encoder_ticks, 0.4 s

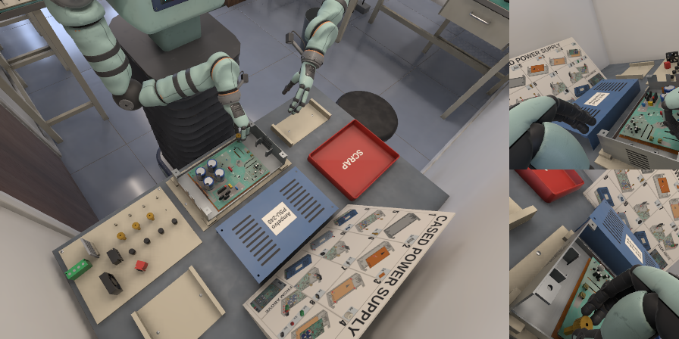R joints 8 2 -50 113 11 -120 93, 333 -23 53, 0 -7 -100, 99 -16 1, 15, tips 12 25 104, 17 52 105, 3 52 106. L joints 56 74 -83 124 47 -14 65, 380 124 152, -12 -49 -86, -83 53 -19, 78, tips 12 6 104, 18 -84 105, 3 -85 106. Torso joints 323. Base. Camera 699 -352 731, -31 37 -88, 65 75 8
2140,2070,1484,3335,2173,686,3101,15,12,25,104,17,52,105,3,52,106,2690,2892,1107,3454,2586,1891,2792,78,12,6,104,18,-84,105,3,-85,106,323,0,0,2048

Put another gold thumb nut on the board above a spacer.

2131,2146,1574,3484,2296,656,2987,28,12,20,104,17,59,105,4,60,105,2690,2889,1108,3454,2586,1888,2794,78,12,7,104,18,-85,105,3,-84,105,323,0,0,2048
